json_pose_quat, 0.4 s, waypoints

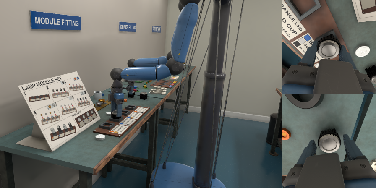R 455 -275 845, 0 0 -100, 7 -100 0, 74. L 443 264 853, 0 0 -100, 64 -77 0, 58. Base. Camera 134 1548 1314, 13 -96 -25, -99 -14 4
{"right": {"position": [0.455, -0.275, 0.845], "rotation": [0.001, 0.999, 0.037, 0.002], "gripper": 0.074}, "left": {"position": [0.443, 0.264, 0.853], "rotation": [0.000, 0.941, 0.339, 0.001], "gripper": 0.058}, "base": [0.000, 0.000, 0.000]}

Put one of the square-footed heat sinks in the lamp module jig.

{"right": {"position": [0.454, -0.275, 0.844], "gripper": 0.047}, "left": {"position": [0.442, 0.264, 0.853], "rotation": [0.003, 0.941, 0.337, -0.002], "gripper": 0.074}}
